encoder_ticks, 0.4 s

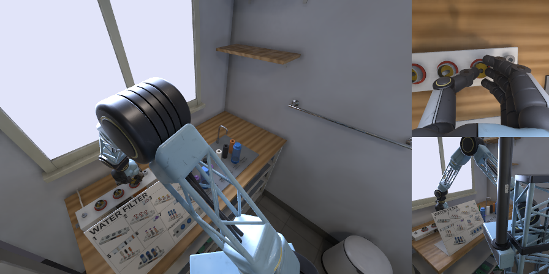R joints -55 37 -6 101 -11 26 116, 573 550 910, 29 11 -95, 53 -85 6, 11, tips 0 -14 174, 30 13 176, 0 20 179, -30 13 177. Torso joints 476. Base. Camera 25 195 1637, 76 -8 -64, -10 -99 0
1426,2472,1977,3197,1928,2348,3373,11,0,-14,174,30,13,176,0,20,179,-30,13,177,476,0,0,2048

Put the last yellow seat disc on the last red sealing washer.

1425,2475,1977,3197,1928,2345,3374,0,0,-9,172,30,13,176,0,13,177,-30,13,176,476,0,0,2048
